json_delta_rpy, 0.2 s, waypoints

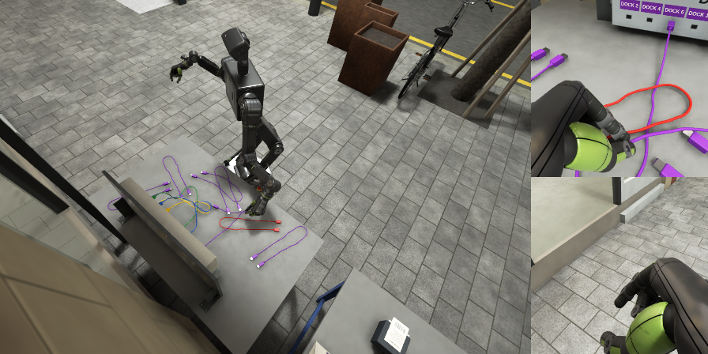R 399 -451 185, 41 45 -80, 74 -67 0, 18, tips 15 24 124, 15 70 125, 6 44 74, -10 40 66, -21 39 60. L 198 660 49, 54 -26 -80, -43 -90 1, 0, tips 17 -38 125, 16 -53 126, 6 -45 63, -10 -43 56, -22 -42 51. Base. Camera 404 1249 1310, -25 -51 -82, -94 34 8

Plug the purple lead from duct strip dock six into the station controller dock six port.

{"right": {"position": {"x": 0.3, "y": -0.2, "z": -0.4}, "thumb": {"thumb_x": -1.0, "thumb_y": -1.3, "thumb_z": 0.0}, "index": {"index_x": -0.2, "index_y": 0.1, "index_z": 0.0}, "middle": {"middle_x": -0.1, "middle_y": 0.1, "middle_z": -0.5}, "little": {"little_x": 0.4, "little_y": 0.1, "little_z": 0.1}}, "left": {"position": {"x": 3.9, "y": 3.5, "z": -1.6}, "rotation": {"roll": -9.7, "pitch": 4.0, "yaw": -3.7}, "thumb": {"thumb_x": -0.5, "thumb_y": -14.3, "thumb_z": -4.8}, "index": {"index_x": 2.4, "index_y": 15.0, "index_z": -5.4}, "middle": {"middle_x": 0.0, "middle_y": 0.0, "middle_z": -0.1}, "ring": {"ring_x": -0.2, "ring_y": -0.3, "ring_z": -0.2}, "little": {"little_x": 0.8, "little_y": 1.2, "little_z": 0.9}}, "base": {"forward": 0.0, "left": -0.5, "turn_left": 0.0}}
